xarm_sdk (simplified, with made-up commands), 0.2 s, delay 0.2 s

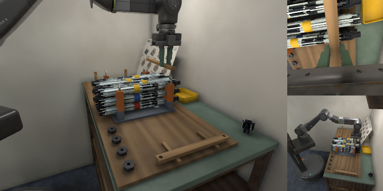R 518 -569 216, -1 0 -100, 68 -74 0, 21. Base. Camera -151 -734 343, 87 34 -37, 37 -93 1
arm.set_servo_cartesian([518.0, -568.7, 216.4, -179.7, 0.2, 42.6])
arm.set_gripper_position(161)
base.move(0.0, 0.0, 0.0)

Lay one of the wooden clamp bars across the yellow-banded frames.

arm.set_servo_cartesian([526.7, -566.3, 190.7, -179.9, -0.2, 45.6])
arm.set_gripper_position(0)
base.move(0.0, 0.1, 0.0)
